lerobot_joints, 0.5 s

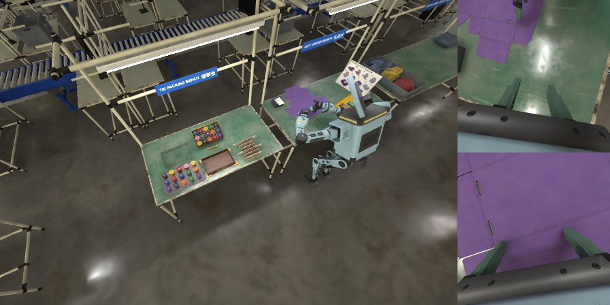R joints 71 -4 -52 80 11 -99 61, 569 17 818, 40 -7 -91, -18 -98 0, 110. L joints 87 79 -59 127 89 -69 -46, 436 300 960, 29 -34 -90, -95 -1 -30, 50. Torso joints 416. Base. Camera -483 1558 2548, 48 -20 -85, -43 -90 -4
{"right_j1.pos": 70.5, "right_j2.pos": -3.8, "right_j3.pos": -52.0, "right_j4.pos": 79.6, "right_j5.pos": 11.5, "right_j6.pos": -98.9, "right_j7.pos": 61.1, "right_grip.pos": 100, "left_j1.pos": 87.1, "left_j2.pos": 79.1, "left_j3.pos": -59.3, "left_j4.pos": 127.5, "left_j5.pos": 88.9, "left_j6.pos": -68.9, "left_j7.pos": -45.8, "left_grip.pos": 45, "t1.pos": 416.1, "forward.pos": 0.0, "left.pos": 0.0, "turn_left.pos": 0.0}

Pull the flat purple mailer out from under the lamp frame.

{"right_j1.pos": 69.6, "right_j2.pos": -11.0, "right_j3.pos": -54.1, "right_j4.pos": 76.4, "right_j5.pos": 10.8, "right_j6.pos": -103.0, "right_j7.pos": 67.7, "right_grip.pos": 100, "left_j1.pos": 87.2, "left_j2.pos": 79.0, "left_j3.pos": -59.2, "left_j4.pos": 127.4, "left_j5.pos": 89.0, "left_j6.pos": -68.9, "left_j7.pos": -45.8, "left_grip.pos": 45, "t1.pos": 415.4, "forward.pos": 0.0, "left.pos": 0.0, "turn_left.pos": 0.0}
